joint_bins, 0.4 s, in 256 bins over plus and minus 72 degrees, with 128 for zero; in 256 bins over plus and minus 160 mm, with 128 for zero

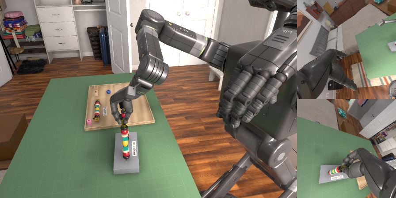R joints 117 25 -111 102 80 -96 122, 491 -141 210, 0 0 -100, 64 -77 0, 0, tips 15 38 124, 26 52 125, 6 53 126, -10 43 56, -22 42 51. L joints 131 54 -76 113 98 -104 60, 364 219 438, 0 0 -100, -100 0 0, 96, tips 15 12 123, 21 -106 124, 4 -106 125, -13 -107 122, -28 -104 102. Torso joints 320. Base. Camera 665 437 643, -37 -78 -51, -91 43 0

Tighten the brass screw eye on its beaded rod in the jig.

128 136 129 137 120 139 110 15 126 110 135 130 136 131 129 138 132 128 128 128 128 128 128 128 128 128 128 128 128 128 255 128 128 128 128 128 128 128 128 128 128 128 128 128 128 128 128 128 128 128
